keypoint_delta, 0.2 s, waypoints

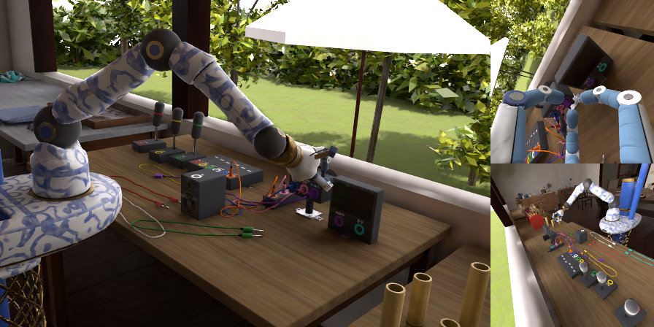R 228 417 1213, 63 51 59, -33 86 -38, 27, tips 0 -22 132, 18 11 132, -18 11 133. Base. Camera 1376, 1 31 95, 100 -5 0

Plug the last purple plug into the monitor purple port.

R492491508500498503496505500t500500500i501500500m499500500 B500500500
